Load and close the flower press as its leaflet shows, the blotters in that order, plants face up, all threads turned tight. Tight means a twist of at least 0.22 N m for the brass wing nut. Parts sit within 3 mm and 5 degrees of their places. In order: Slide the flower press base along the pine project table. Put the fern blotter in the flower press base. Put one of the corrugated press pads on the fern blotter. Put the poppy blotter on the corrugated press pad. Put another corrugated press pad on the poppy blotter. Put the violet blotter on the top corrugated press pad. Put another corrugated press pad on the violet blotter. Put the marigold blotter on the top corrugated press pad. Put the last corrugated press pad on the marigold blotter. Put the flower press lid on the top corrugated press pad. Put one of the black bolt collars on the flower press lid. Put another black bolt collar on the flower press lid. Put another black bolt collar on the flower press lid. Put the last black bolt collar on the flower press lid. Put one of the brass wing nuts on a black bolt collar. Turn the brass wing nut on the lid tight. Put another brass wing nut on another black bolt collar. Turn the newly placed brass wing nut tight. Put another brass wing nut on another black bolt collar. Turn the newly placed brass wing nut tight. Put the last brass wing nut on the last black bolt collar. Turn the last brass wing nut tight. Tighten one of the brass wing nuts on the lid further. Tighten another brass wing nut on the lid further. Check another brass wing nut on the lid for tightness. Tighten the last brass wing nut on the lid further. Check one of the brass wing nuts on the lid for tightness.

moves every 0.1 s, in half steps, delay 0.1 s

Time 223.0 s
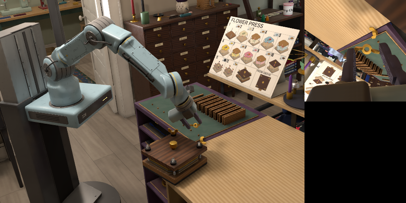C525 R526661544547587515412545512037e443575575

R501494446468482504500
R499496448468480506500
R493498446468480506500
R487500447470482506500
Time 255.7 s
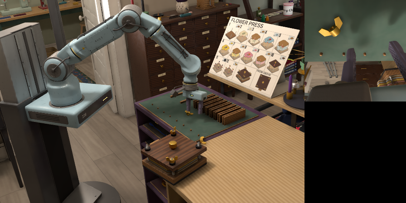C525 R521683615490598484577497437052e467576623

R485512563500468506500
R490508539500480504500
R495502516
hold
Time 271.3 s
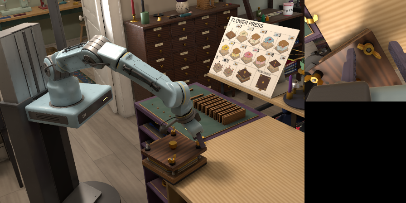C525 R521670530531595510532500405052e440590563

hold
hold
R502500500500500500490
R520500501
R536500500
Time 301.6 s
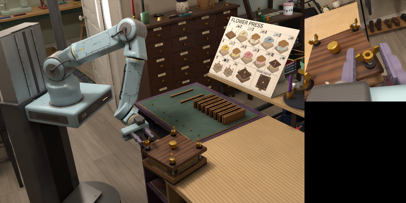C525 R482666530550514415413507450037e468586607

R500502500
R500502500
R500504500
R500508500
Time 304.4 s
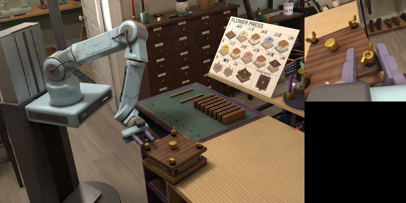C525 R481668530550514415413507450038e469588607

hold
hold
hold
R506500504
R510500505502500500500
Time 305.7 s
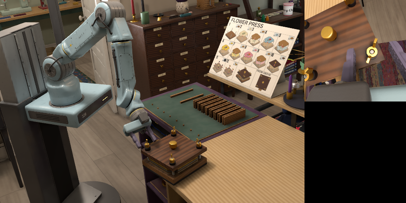C525 R483669531542560433413505450051e450564596

R498502506542486528500
R496504506542482530500
R496504506542478532500
R492502506538470534500
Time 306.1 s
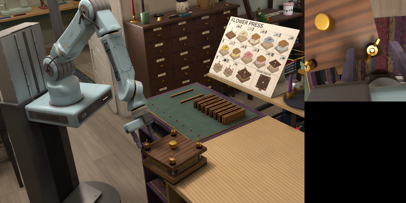C525 R482670532533586460419503441052e438557588

R491502511534458534500
R487502511530446534500e471518453
R485502511522432533500e480522461
R485504511515422527500
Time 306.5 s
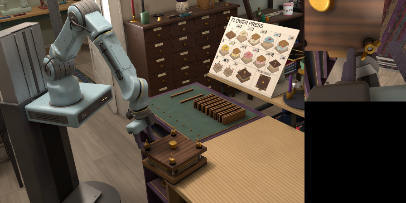C525 R480669534517598489444501417052e430559578

R480504507507420522500
R480502503503418516500
R482502503501418512500
R482502499498418508500
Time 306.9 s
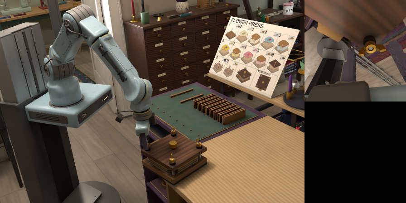C525 R476670535504600500501500400052e426563571

R482500495498414504500
R484500493498416502500
R485502491498422500500
R490502493498434500500
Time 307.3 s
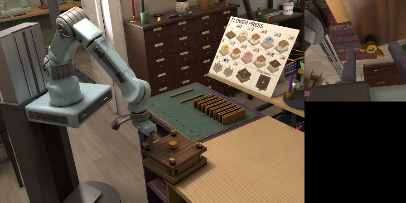C525 R472670534501600500559500420052e421564567

R494500492500456500500
R502500494500476500500
R509502489
R512500491500498500500
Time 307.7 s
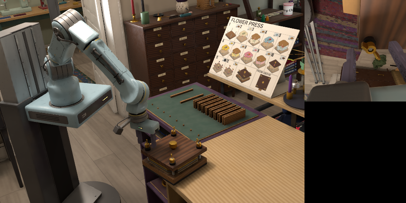C525 R472670532501600500580499441051e418565564

R508500496
hold
hold
hold
R515500511500500500490
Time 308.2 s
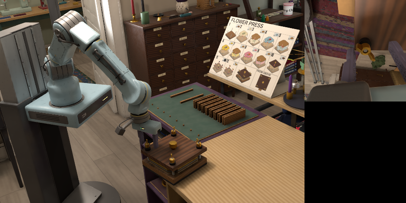C525 R473670531501600500581499441052e419566563

R531498520
R539500512
R538500496
R533502480
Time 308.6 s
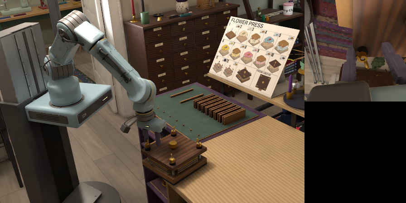C525 R478670534501600500581499441041e422567565

R526500471
R508500462
R490500458
R474500461
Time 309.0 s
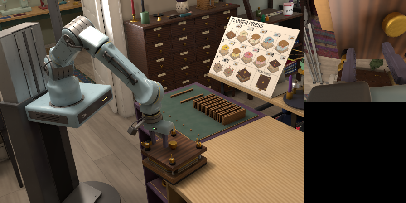C525 R483670528501600500581499441042e425572563

R464500468
R461502486
R462500508
R467500522
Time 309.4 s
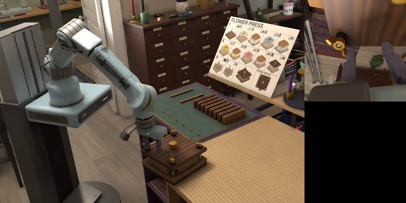C525 R477670522501600500581499441042e421572560

R474500529
R490500539
R510500542
R526500539
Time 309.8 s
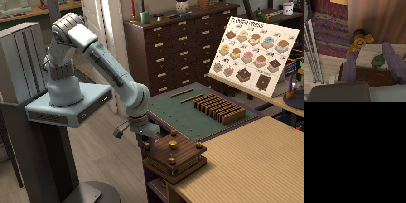C525 R472670528501600500580499441041e418567562

R534500530
R537500512
R538502494
R533502478
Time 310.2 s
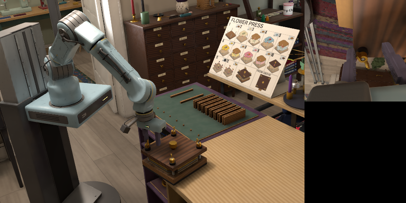C525 R478670534501600500581499441042e423567565

R526500471
R508500462
R490502458
R474502461
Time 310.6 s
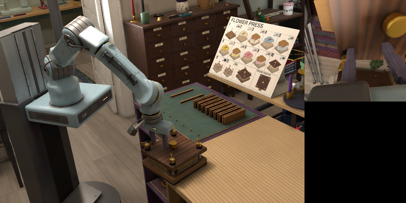C525 R483671529501600500581499441042e426572563

R466500470
R461500486
R460500504
R467500522
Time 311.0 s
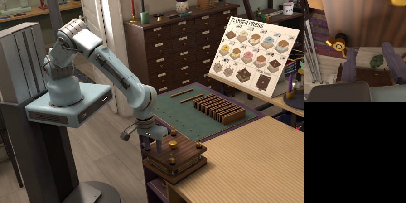C525 R477671522501600500581499441042e421572560

R474500529
R492500538
R510500542
R526500539
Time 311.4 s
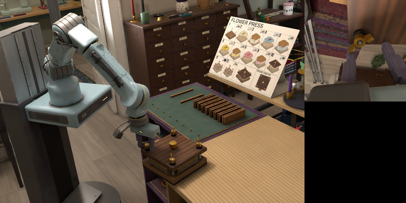C525 R472671528501600500580499441041e418567562

R534500530
R539502514
R538502496
R533502480
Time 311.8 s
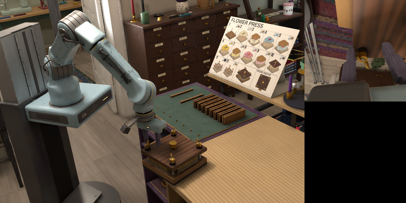C525 R478671534501600500581499441041e423567565

R526500469
R508500462
R490500458
R474500461
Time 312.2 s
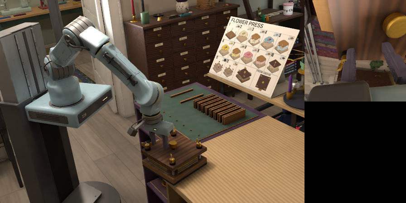C525 R483671528501600500581499441042e426572563

R464500468
R461500486
R462500506
R467500522
